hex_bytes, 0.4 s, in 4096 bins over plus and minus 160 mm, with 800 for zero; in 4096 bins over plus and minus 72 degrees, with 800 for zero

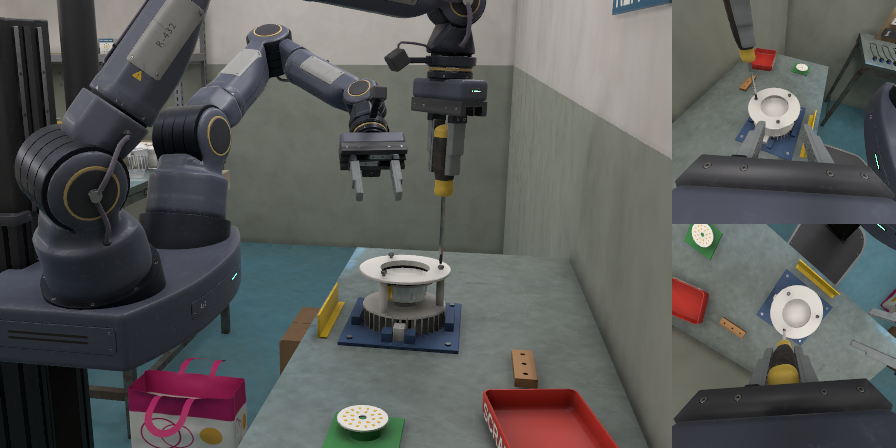R 154 167 1022, -4 100 -2, -51 0 86, 29. L 69 232 1150, 7 57 -82, -100 0 -9, 52. Base. Camera 415, 0 24 97, 100 0 0

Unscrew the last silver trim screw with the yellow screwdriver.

7FC7F685D8217F7590FFC800800800800800800864800800800
